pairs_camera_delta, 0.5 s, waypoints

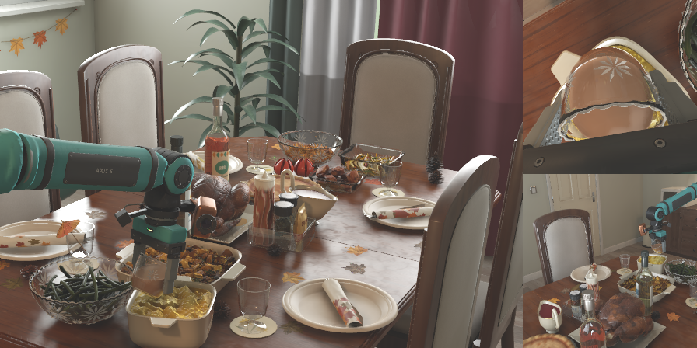R -217 212 1682, -15 97 19, -75 -23 62, 82. Camera 1644, 4 -95 -31

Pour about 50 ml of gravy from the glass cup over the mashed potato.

position x=+0 y=+0 z=-1 rotation rx=-5.5 ry=-1.8 rz=+4.7 grip=-10
